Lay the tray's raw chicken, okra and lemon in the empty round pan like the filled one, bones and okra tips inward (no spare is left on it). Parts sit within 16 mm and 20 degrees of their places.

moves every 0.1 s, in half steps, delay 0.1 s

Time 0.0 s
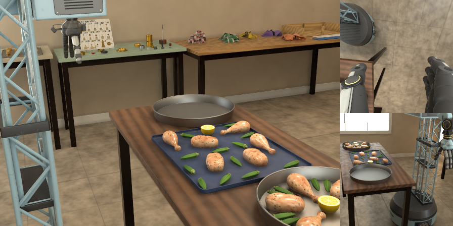C519 R379593752500600500461500592152t500408676i530590678m500590678r470590678e433440692

hold
B495500500
B483500500
B471500499
B467500499
B476500500
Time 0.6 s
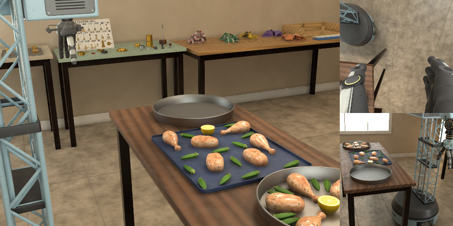C519 R372593749500600500461500592152t500408676i530590678m500590678r470590678e428440690

hold
hold
hold
R498498498
hold
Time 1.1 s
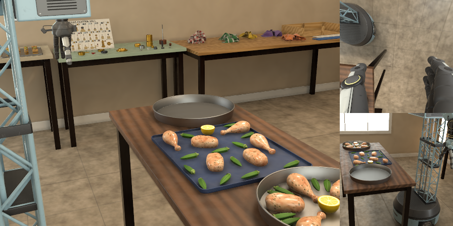C519 R369593747500600500461500592152t500408676i530590678m500590678r470590678e422440687

hold
hold
hold
hold
hold
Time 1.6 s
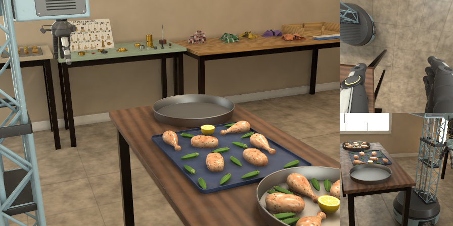C519 R368593747500600500461500592152t500408676i530590678m500590678r470590678e422440687

hold
hold
Re502502498
Re502504496
R502498500e502504494
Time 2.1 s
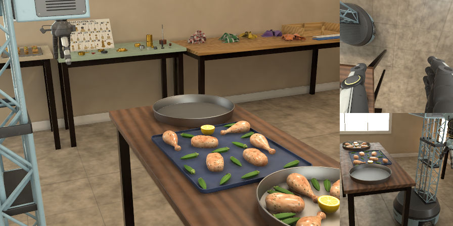C519 R368593747500600500461500592152t500408676i530590678m500590678r470590678e422440687

Re504504494
Re504506494
Re504506494
Re504508494
Re504508492
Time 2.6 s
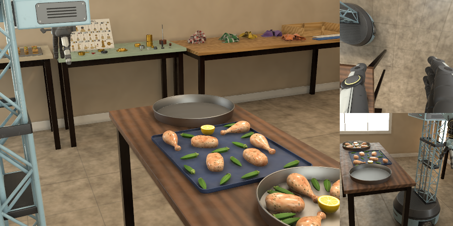C519 R368593747500600500461500592152t500408676i530590678m500590678r470590678e423442686

R500498498e504510490
Re506510490
Re506512490
Re506514488
Re506516488
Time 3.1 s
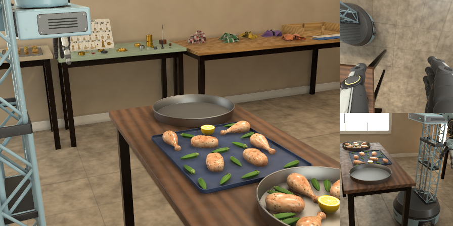C519 R368593747500600500461500592152t500408676i530590678m500590678r470590678e424444683

Re506516488
Re504516488
Re504516486
Re506518486
Re506518486
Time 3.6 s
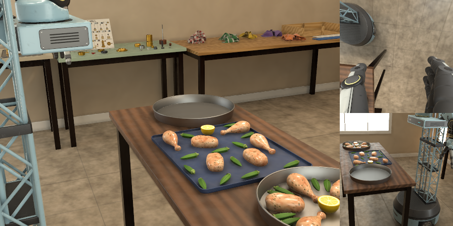C519 R368593747500600500461500592152t500408676i530590678m500590678r470590678e425448680

Re504518486
Re504520486
Re504520486
Re504520486
Re504520486
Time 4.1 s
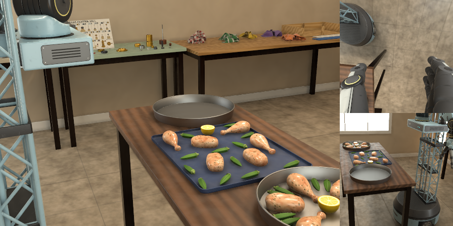C519 R368593747500600500461500592152t500408676i530590678m500590678r470590678e427453676

Re504520486
Re504520486
Re504522486
Re502522484
Re502522484
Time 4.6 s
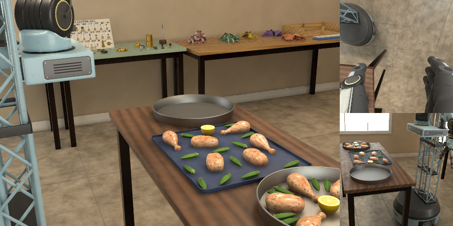C519 R368593747500600500461500592152t500408676i530590678m500590678r470590678e428458672

Re502524486
Re502524486
Re502524486
Re502524486
Re502524486
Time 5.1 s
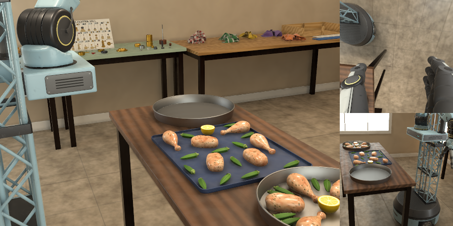C519 R368593747500600500461500592152t500408676i530590678m500590678r470590678e428464667

Re500524486
Re500524486
Re500526486
Re500526486
Re500526486
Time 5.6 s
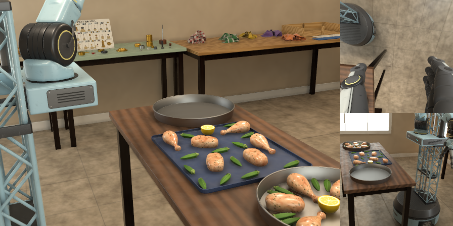C519 R368593747500600500461500592152t500408676i530590678m500590678r470590678e429470663

R500502500e500526486
Re500528486
Re500526488
Re500522490
Re500518492
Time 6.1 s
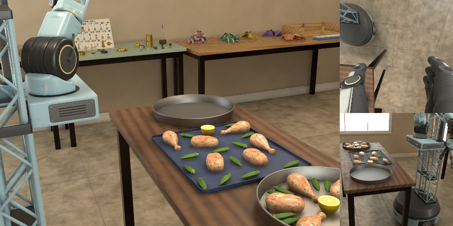C519 R368593747500600500461500592152t500408676i530590678m500590678r470590678e428477659

Re500516492
Re500516492
Re500514494
Re500512496
Re498510496
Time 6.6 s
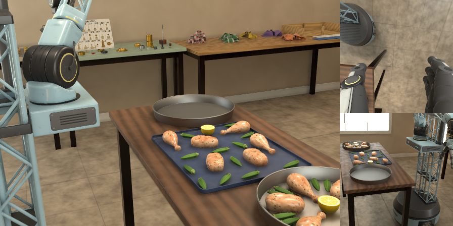C519 R368593747500600500461500592152t500408676i530590678m500590678r470590678e428481657

hold
Re500506498
hold
hold
hold
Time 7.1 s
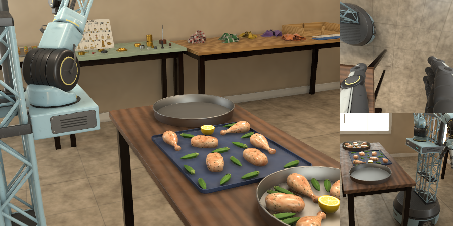C519 R368593747500600500461500592152t500408676i530590678m500590678r470590678e428483656

hold
Ri500502499r500502499
Ri500510495r500510495
Ri500520490r500520490
Ri500523487r500523487
Ri500525484r500525484
Ri500516489r500516489
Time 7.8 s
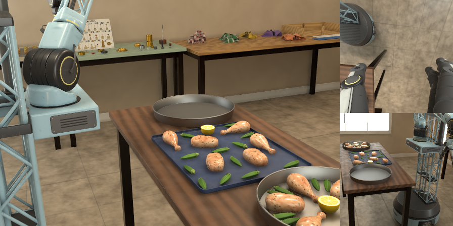C519 R368593747500600500461500592152t500407676i530610668m500590678r470610668e428483656

Ri500511491r500511491
hold
hold
R516504480t500503500i500501499m500497500r500501499
R535506459502500502500t500507500m500494500
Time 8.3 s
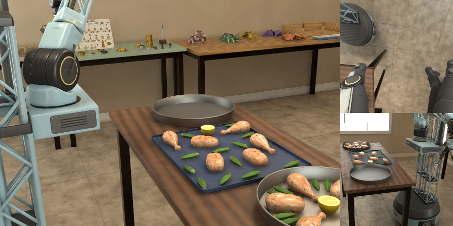C519 R368593747500600500461500592152t500407676i530624657m500590678r470624657e428483656

R553506441t500509500m500491500
R560508429502500502500t500511500m500490500
R566512420t500510499m500489499
R572510414502502502500t500509499m500489499e534460419
R576510412t500507499m500490499e532462415
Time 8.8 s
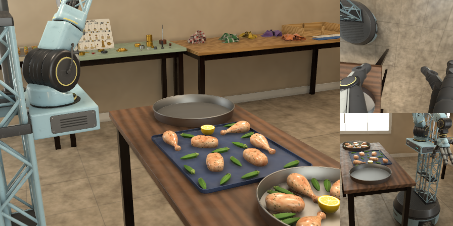C519 R383596729499600503461497592131t500421676i530625657m500575678r470625657e436473642

R576512412t500506500m500490500e524464417
R574514414500500500500t500506500m500489500e518464420
R572514414502500500500t500507500m500488500e514466418
R572512414t500508500m500488500e504468420
R570512416500500502500t500509500m500488500e476462423
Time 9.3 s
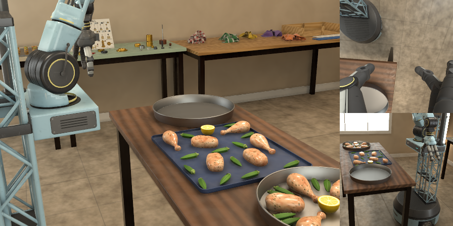C519 R404599706498600505461494592105t500430676i530625657m500559678r470625657e442463618

R570514418t500509500m500488499e448458425
R572514416500502500500t500509500m500488494e434460432
R572514414502502500500t500509500m500488489e434468438
R572514416t500509500m500489485e451474443
R572514416t500509500m500490488e457482451
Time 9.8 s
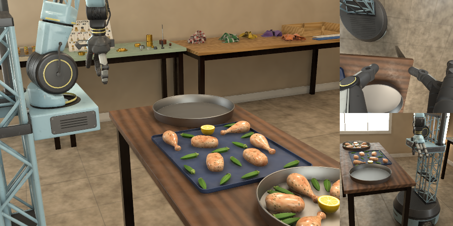C519 R421603686497600507462493592078t500441676i530625657m500542672r470625657e429453599

R574514416500500500500t500509498m500490493e463486457
R572516414502500500500t500510493m500490497
R572516412502502500500t500511488m500494499
R574518412t500511484m500494499
R572518414500500500500t500511487m500496500
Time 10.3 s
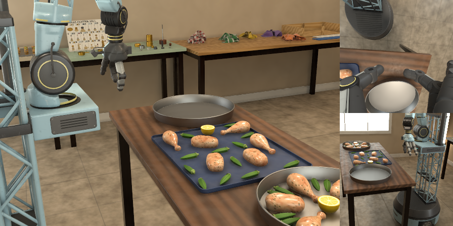C519 R441607664496599509462490592048t500455671i530625657m500527660r470625657e421449587

R572518414502500500500t500510492
R574518414t500508497
R572518414500500500500t500506500
R574520414500500500500t500505501
R572520414t500503501m500499500
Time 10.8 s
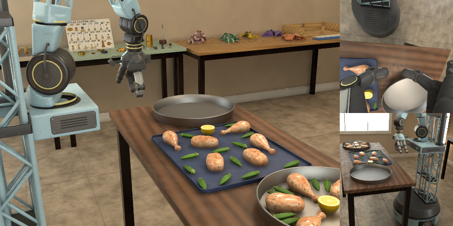C519 R462613639495599512463487592030t500470657i530625657m500523660r470625657e422449580

R572522414500502500500t500503499i500498502m500496498r500498502
R572522414502502500500t500502500i500501500m500500499r500501500
R572524414t500501500i500499500m500499500r500499500
R572526414500500498500t500502501i500500499m500502501r500500499
R574528418500500498500i500501499r500501499
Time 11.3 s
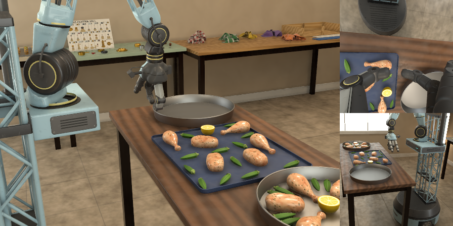C519 R482619616494599514464485592025t500473658i530623658m500522659r470623658e434451572

R574530416500500500500i500503497r500503497
R572532416500500500500t500501500i500503497r500503497
R570536418i500504496r500504496
R570538420500500498500
R568544424502500500500i500505496r500505496
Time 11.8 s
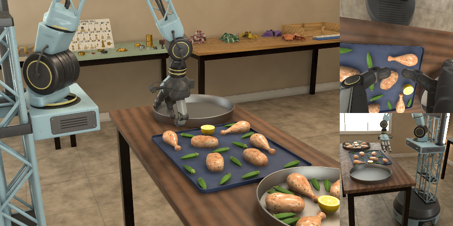C519 R499626596493599515464483592025t500475658i530620661m500523660r470620661e451458559

R562550428i500505496r500505496
R549548445500502500500
R531542463i500501499r500501499
R516526482500500498500i500501499r500501499
hold
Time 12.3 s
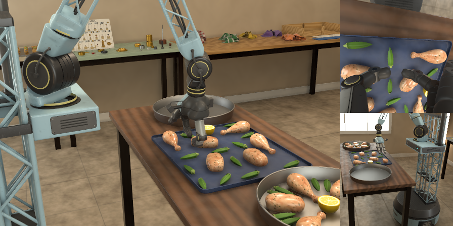C519 R513639579492598517465481592025t500475658i530623658m500523660r470623658e467468547

hold
hold
R496522496496496498500
R492544490492492496500
R490552490492492496500
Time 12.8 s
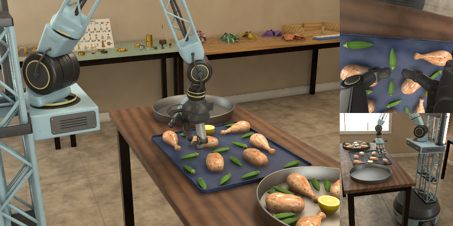C519 R513643578494599516462483591025t500475658i530623658m500523660r470623658e469470546

R492546492494494498500
R494538494496498498500
R498528500
R498514502
R500504500
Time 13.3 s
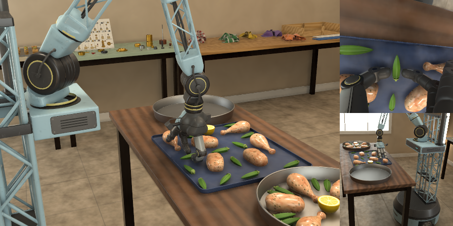C519 R512653577495599512459487590025t500475658i530623658m500523660r470623658e478476550

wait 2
R500504500
R500506500
Rt500499501
Rt500498501
Rt500498502
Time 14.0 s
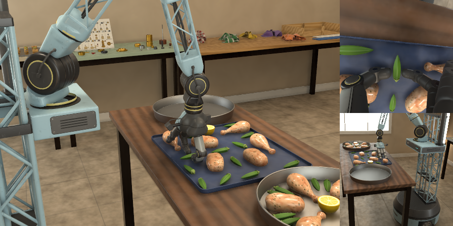C519 R512653576495599511459488590023t500476657i530623658m500523660r470623658e479476551

hold
Rt500500502m500498500
R500500502t500503501m500495500
R498498502t500504501
R498498500m500495500
Rt500504500m500495500
Rt500503500m500495500
Rt500499500m500499500
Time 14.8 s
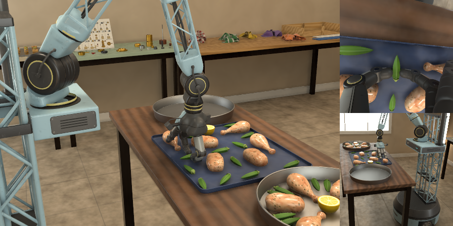C519 R512653577495599512459487590015t500479658i530623658m500518660r470623658e479476551

Rt500500499i500499501m500497498r500499501
Ri500497503r500497503
Rt500502499i500496504m500496498r500496504
Ri500495504r500495504
Rm500498500
Rt500502499
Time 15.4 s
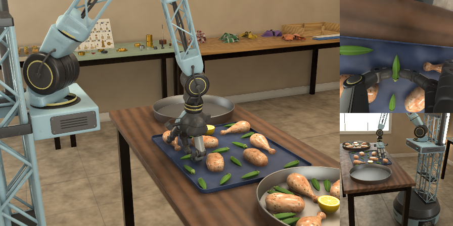C519 R512653576495599512459487590012t500479658i530619662m500515659r470619662e479476550

R500500500i500501499r500501499
R500496500
R500492500
R500482500
R500470504500498500500m500497499
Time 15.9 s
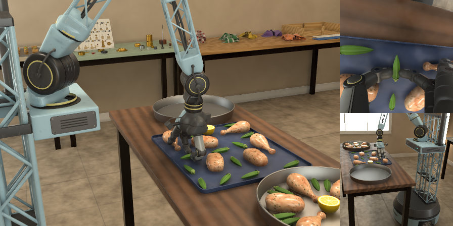C519 R512652576495599512459487590012t500480657i530613667m500515660r470613667e478475550

R500450512500494500500t500502500
R501434526500490502500
R501436556502484502500
R502452584502478502500
R502474602502476502500
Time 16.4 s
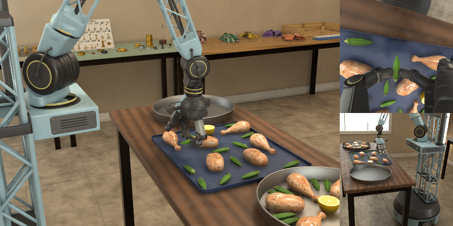C519 R512640580494599511454487588012t500480658i530613667m500515660r470613667e467467553

R503490610502476502500
R503498610502476502500
R503502610502476502500
R503500612502476500500
R501500610502476500500
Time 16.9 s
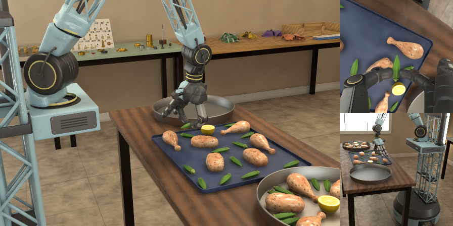C519 R512635611490599511435485574011t500481658i530613667m500515660r470613667e471469565

R503500610504476502500
R503500610504476502500
R503502608502476502500
R501500610502476502500
R503500610502476500500
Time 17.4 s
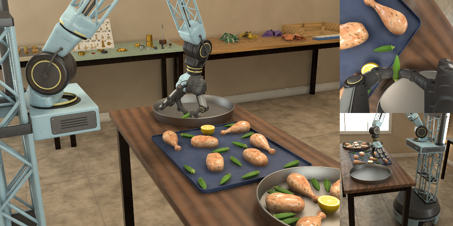C519 R513635638486599510421483559011t500481658i530613667m500515660r470613667e480475579

R505500610502476500500
R503500610502476502500e525534561
R503500610502476502500
R501500610502476502500
R501500610502476500500
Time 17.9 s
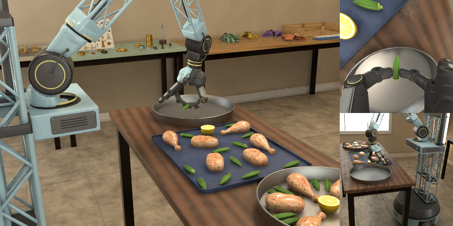C519 R513636670482598506409481538011t500481658i530613667m500515660r470613667e487484595

R503500610502476500500
R503500610502476502500
R503500610502476502500
R503502610502476500500
R501502610502476500500
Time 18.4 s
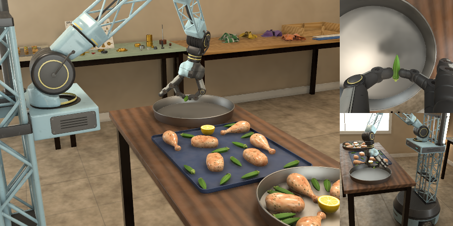C519 R513636700479598503404479516011t500481658i530613667m500515660r470613667e493497612

R501506610500476502500
R502512604500476502500
R502520596502478500500
R502526572502478500500
R501528546502478500500
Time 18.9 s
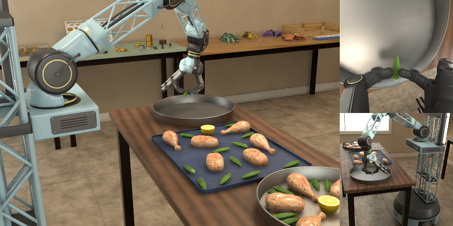C519 R513638728477597498403477494011t500481658i530613667m500515660r470613667e495516633

R501518522502486500500
hold
R500498498
hold
hold
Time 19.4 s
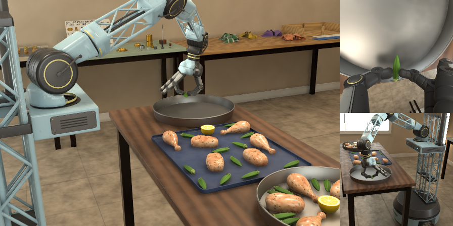C519 R513642734477597496404477484011t500481658i530613667m500515660r470613667e495523639

hold
R500516496
R500536492500498500500
R500544492
R500538494t500501500i500503498r500503498
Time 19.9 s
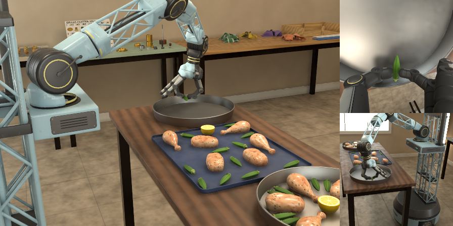C519 R513647733478597496404477483011t500481658i530613667m500515660r470613667e496524639

R498528496i500501499m500499500r500501499
R500518498t500499500i500501500m500501500r500501500
Ri500499501r500499501
Rt500498500m500501500
Rt500497500i500502499m500504500r500502499
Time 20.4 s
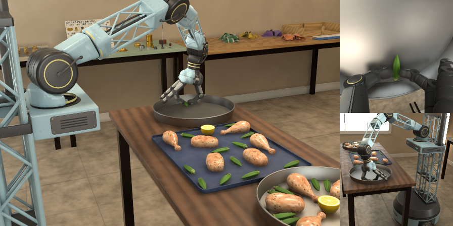C519 R513652733478597496404477483013t500480658i530614666m500516661r470614666e497528639

Rt500496500i500507495m500505500r500507495
Rt500498500i500507494r500507494
Ri500506495r500506495
Ri500506494r500506494
Ri500505496r500505496
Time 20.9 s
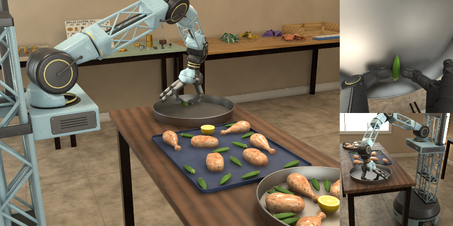C519 R513652733478597496404477483021t500477658i530620661m500521661r470620661e497528639

hold
hold
R500484500
R500464496t500499500m500501499
R500442484500502498500t500498500m500502499
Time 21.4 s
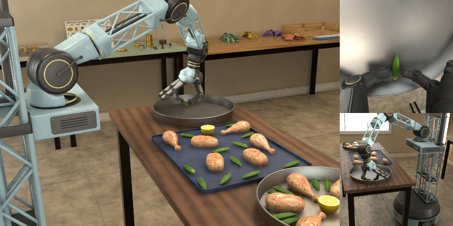C519 R513650733478597496404477483021t500477658i530624658m500521661r470624658e497527639

R503430468500506498500
R507438438500508498500i500501499r500501499
R510456410500510498500
R511476394500510500500
R513490388500510500500
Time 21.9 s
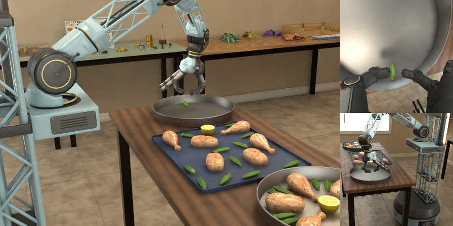C519 R515637720480598498403480488024t500475658i530624658m500523660r470624658e496510627

R513500388500510500500
R511500388498510498500
R511498388498510498500
R513498388498510498500
R513500388500510498500
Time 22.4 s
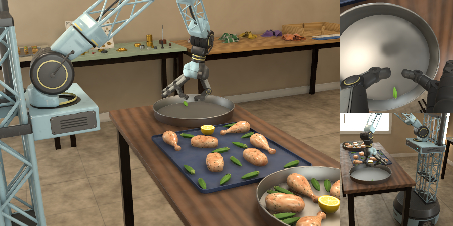C519 R518635691482598500402482498024t500475658i530623658m500523660r470623658e495496606

R513500390500510498500
R511498390498512500500
R513498388498512500500
R513500388498510498500
R513500390500510498500
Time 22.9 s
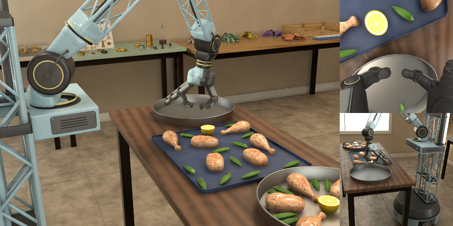C519 R522635657483599502402483509024t500475658i530623658m500523660r470623658e491486587

R511500390498510498500
R513500388498510498500
R511500388498510498500
R513500388500510498500
R511500390498510498500
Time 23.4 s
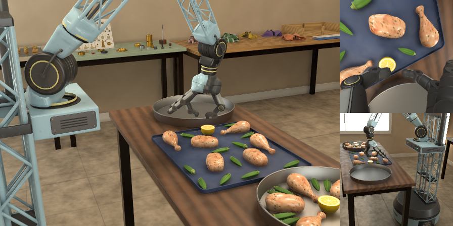C519 R526635628486599503403486518024t500475658i530623658m500523660r470623658e486480570

R511498390498512498500
R511498390498512498500
R513500388498510498500
R513500388498510498500
R513500390500510498500
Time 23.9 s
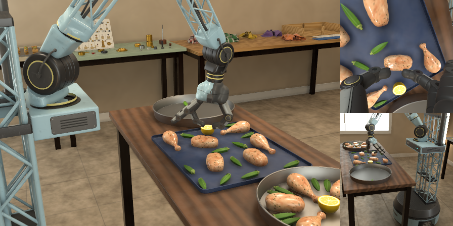C519 R530635598488599504405488528024t500475658i530623658m500523660r470623658e480476555

R511500390500510498500e477492457
R511500390498510498500e479494460
R511500390496512496500
R513500388498512496500
R513500388498510498500
